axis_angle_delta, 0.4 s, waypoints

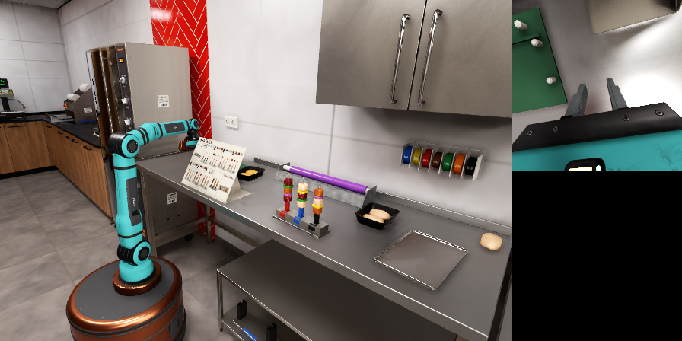R 561 238 96, 6 -30 -95, -98 -20 1, 36. Base. Camera -128 -1509 602, 52 79 -31, 84 -55 1

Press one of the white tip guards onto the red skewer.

position: 11.6 0.1 -2.7; rotation: -0.74 -0.67 0.04 0.7
base: 0.0 0.0 0.0
